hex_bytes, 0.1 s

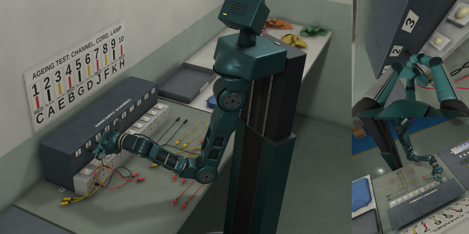R -291 1075 1432, -68 65 35, 57 76 -30, 13, tips 0 29 104, 7 4 148, -7 4 148. Base. Camera 2009, 1 53 84, 100 -3 0

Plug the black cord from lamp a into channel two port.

800800800800800800EB880080080092B8AF87B6D68AE87E800800800
